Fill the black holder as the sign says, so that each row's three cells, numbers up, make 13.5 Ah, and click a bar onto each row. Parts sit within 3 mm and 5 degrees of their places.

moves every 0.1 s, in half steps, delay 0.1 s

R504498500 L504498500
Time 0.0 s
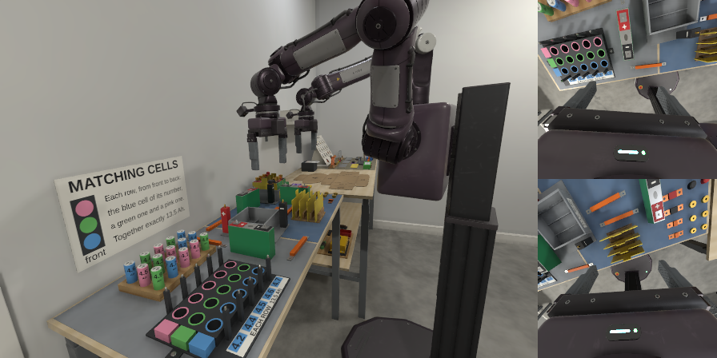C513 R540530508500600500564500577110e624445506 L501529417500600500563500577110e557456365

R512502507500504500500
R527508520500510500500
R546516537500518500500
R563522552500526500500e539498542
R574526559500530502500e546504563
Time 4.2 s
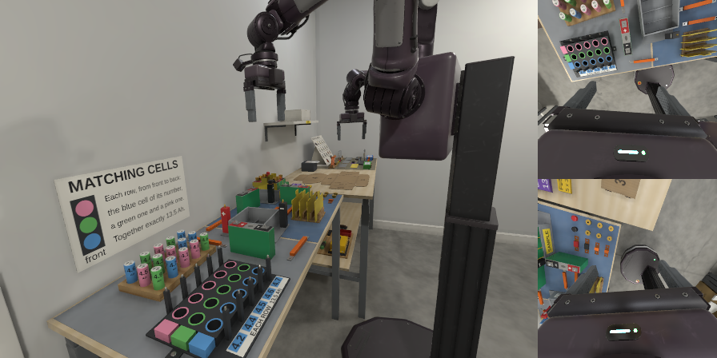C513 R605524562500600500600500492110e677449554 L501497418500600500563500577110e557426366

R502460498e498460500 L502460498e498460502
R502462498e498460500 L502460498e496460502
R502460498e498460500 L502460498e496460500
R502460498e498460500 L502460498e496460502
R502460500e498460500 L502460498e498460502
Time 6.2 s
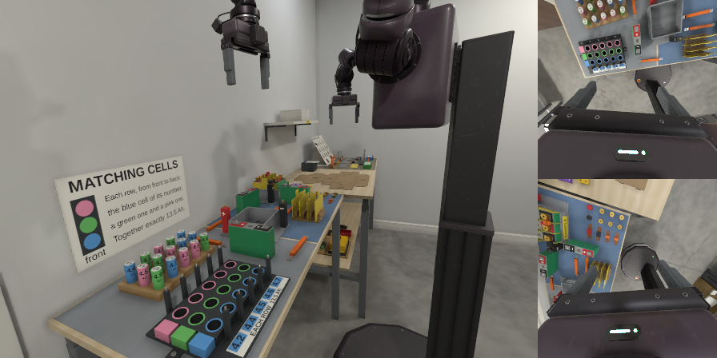C513 R589504551500600500600500494110e664427546 L488477405500600500562500579110e547405355

B511554509
B510551508
B509545508
B508537507
B506526505
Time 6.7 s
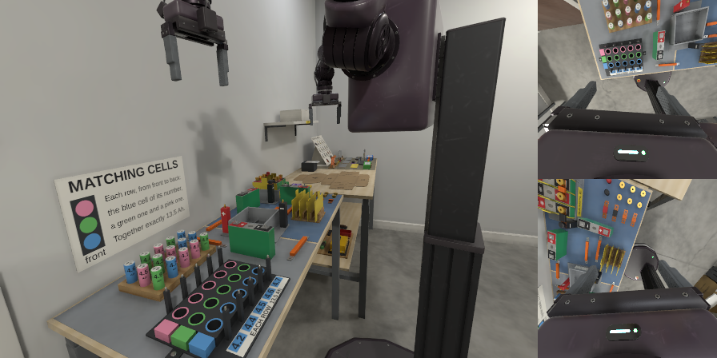C513 R563504531501600500600499498110e638428529 L467477381500600500559500581110e527405334

B503514502
hold
hold
hold
hold
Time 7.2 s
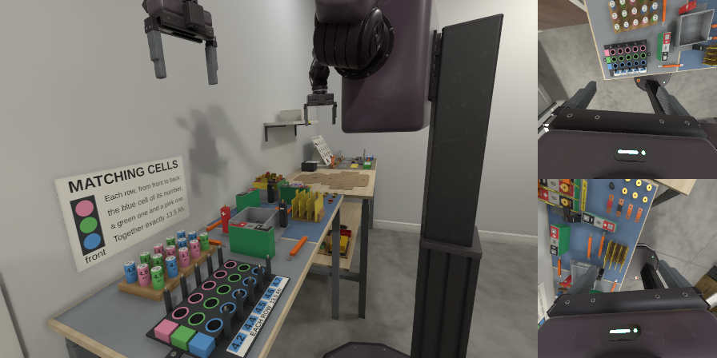C513 R558504528501600500600499498110e632428524 L464477378500600500559500581110e523404328

hold
hold
hold
hold
hold
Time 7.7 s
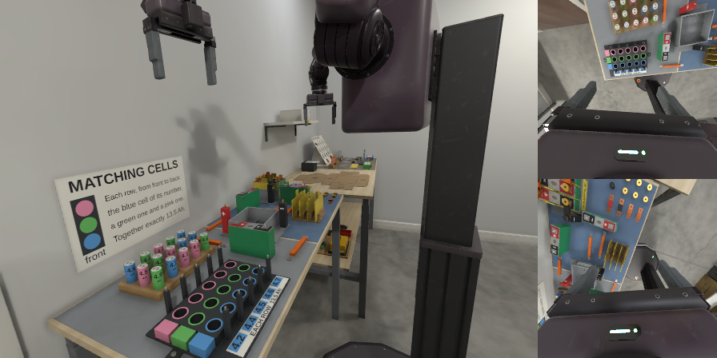C513 R558504527501600500600499498110e631428524 L463477377500600500559500581110e522404328

hold
hold
L498500496502500500500
L492502492506498500500
L486506488510496500500
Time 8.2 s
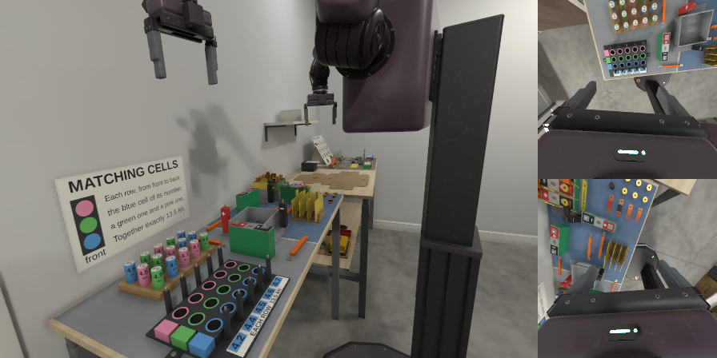C513 R559504528500600500600500498110e632428524 L464477378500600501559499581110e522405328

L482508484512496500500
L480510482514496500500
L476516480518494500500e484540464
L470524480520494500500e480550458
L468532478522494500500e478554460
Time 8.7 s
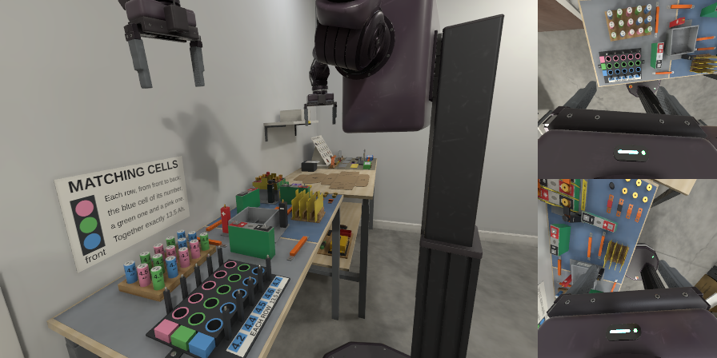C513 R558504528500600500600500498110e632428524 L458480374500599513555489583110e520412321

L466540480522494498500e476562460
L466552484522494498500e472570464
L466562490522496496500e468576468
L468572500522498496500e462580474
L472582512522500494500e456586482
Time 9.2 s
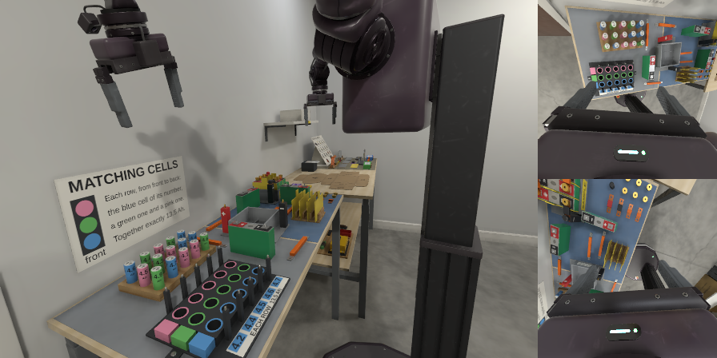C513 R558504527500600500600500498110e632428524 L447495369502593536550467580110e514430310

L476590526518504494500e450590492
L480598538516506492500e446590504
L486602552512510492500e440588518
L494602566510514494500e438584528
L500600578506518496500
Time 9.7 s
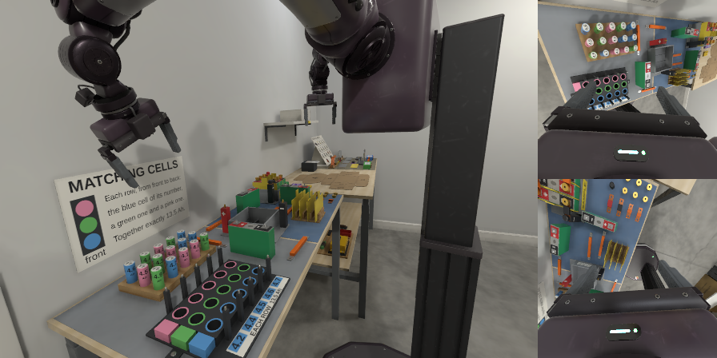C513 R558504527500600500600500498110e632428524 L440522380512586550552451570110e500454309

L506596588502522498500
L512590592498524500500e436560562
L515580592494528502500e438546574
L513570590492530506500e442532580
L516566582488532508500e446526586
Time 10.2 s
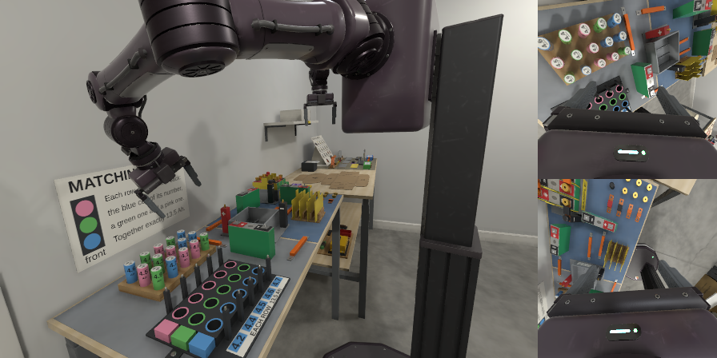C513 R558504527500600500600500498110e632428524 L442548404525586545566451557110e483472325

L512554576486532512500e452514588
L508546568486532516500e456506588
L502536560484532518500e464498588
L496526550484530520500e468490584
L488518542484528522500e476484578
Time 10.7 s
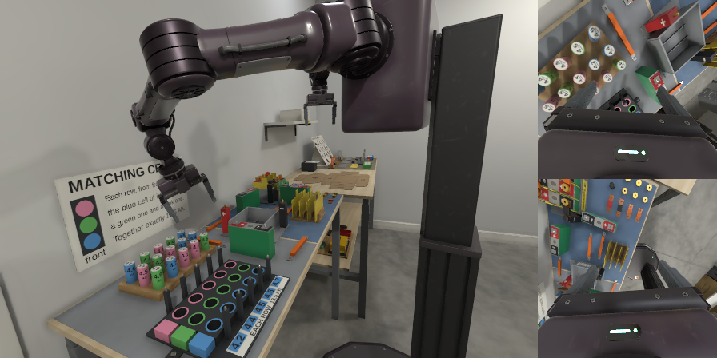C513 R558504528500600500600500498110e632428524 L443561424524594525586468538110e471475348

L482512534484526522500e480482578
L480504530484524520500e486480574
L478500524486522520500e490480564
L478496518488518518500e494480554
L478492514490514516500
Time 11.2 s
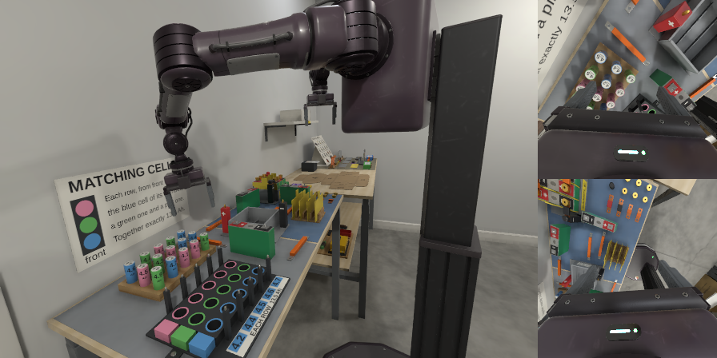C513 R558504528500600500600500498110e632428524 L438564433509599507598490519110e466470366

L482492510492512514500
L488492506494508510500
L494494502496504506500
L498498500498502502500
hold
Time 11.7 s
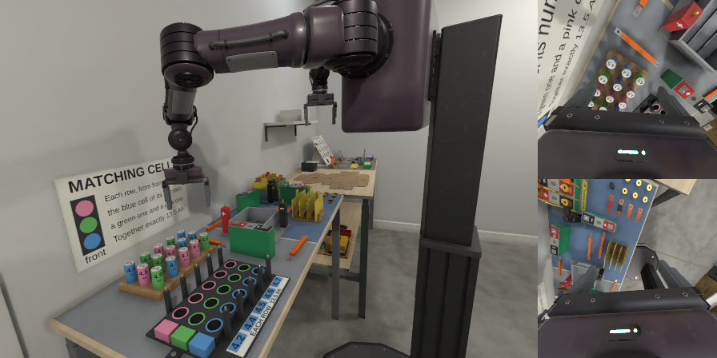C513 R558504528500600500600500498110e632428524 L434562435500600500599500512110e466467374

L502498498
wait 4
L504498496
hold
L502498496
hold
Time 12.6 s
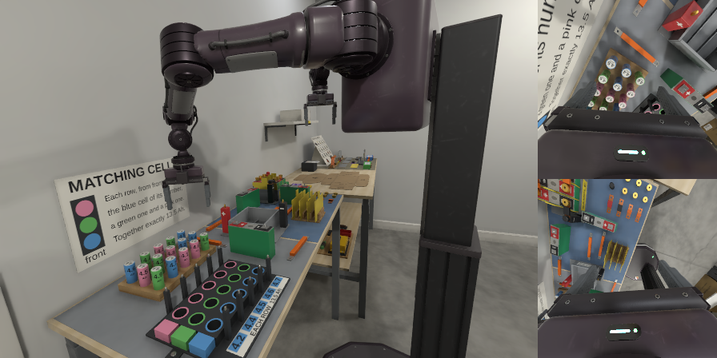C513 R558504528500600500600500498110e632428524 L434562435500600500599500512110e466467374

hold
L502516498500500500460
L502536498500500500460e502516516
L502560498500500500460e504526522
L500572498500500502460e506534524
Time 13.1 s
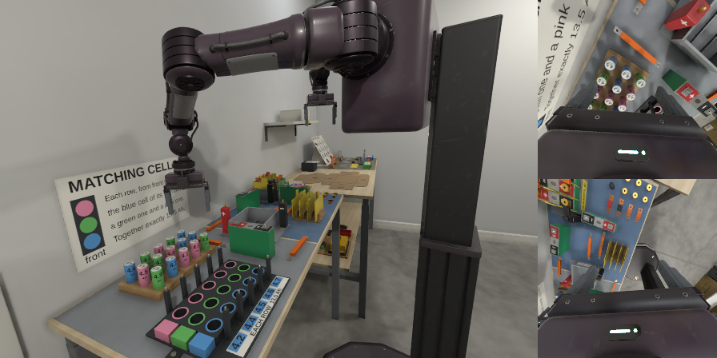C513 R558504528500600500600500498110e632428524 L434568435500600500599500512099e466468375

L500562498502500502460e504532522
L502542498502500500460
L502520498500500500472
hold
hold
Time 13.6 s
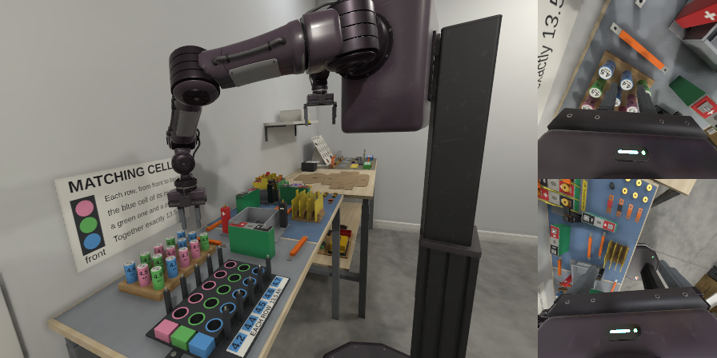C513 R558504528500600500600500498110e632428524 L433580435500600500599500511035e467475379

hold
L500512496500496500500
L500526496500494500500
L500534498
L500536500
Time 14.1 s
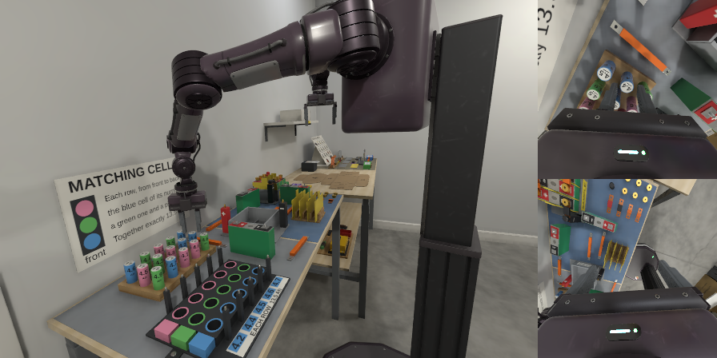C513 R558504528500600500600500498110e632428524 L433583435500600500599500514035e467477380

L502532498
L502526496
L502514498
hold
hold
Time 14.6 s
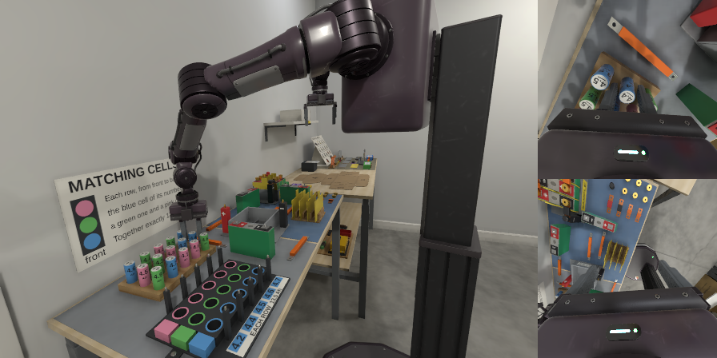C513 R558504528500600500600500498110e632428524 L433591435500600500599500514035e469481383

L502498498500498500465
hold
hold
hold
hold
hold
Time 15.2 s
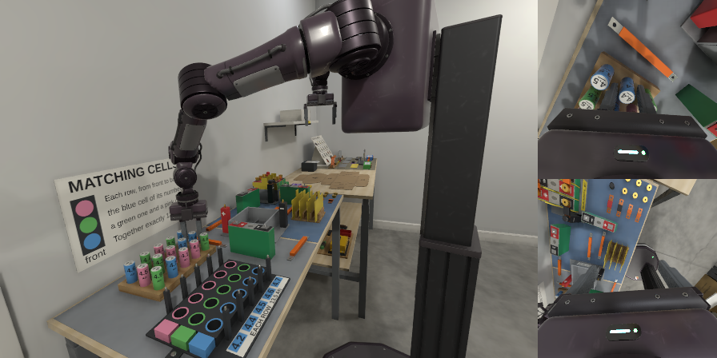C513 R558504528500600500600500498110e632428524 L433591435500600500599500515027e469481383

hold
hold
L502484496
L502468496502502500500
L502450498502512500500
L502434496500524500500
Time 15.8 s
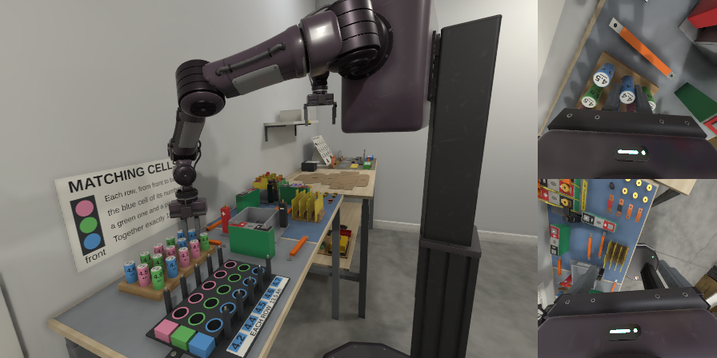C513 R558504528500600500600500498110e632428524 L433588435500600500599500514025e468480381

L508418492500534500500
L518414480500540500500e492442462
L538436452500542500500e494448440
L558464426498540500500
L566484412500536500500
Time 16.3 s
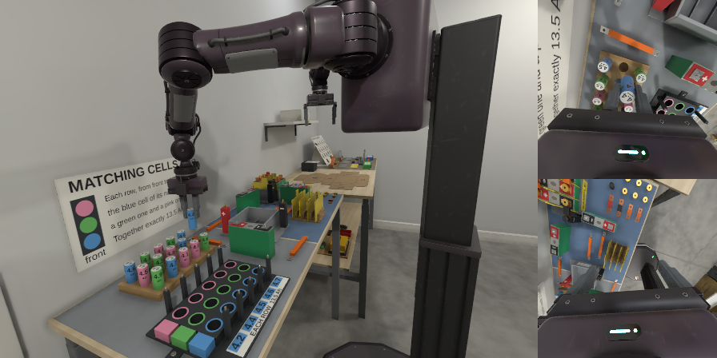C513 R558504528500600500600500498110e632428524 L437569430500600500598501482025e466466369

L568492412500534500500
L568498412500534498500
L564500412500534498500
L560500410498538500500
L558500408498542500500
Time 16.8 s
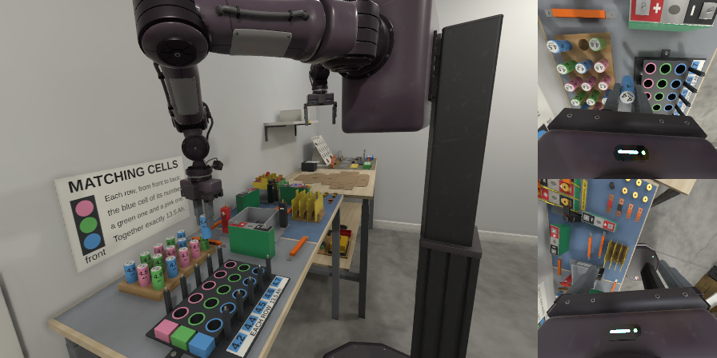C513 R558504527500600500600500498110e632428524 L455567406500600501587501450025e472464341

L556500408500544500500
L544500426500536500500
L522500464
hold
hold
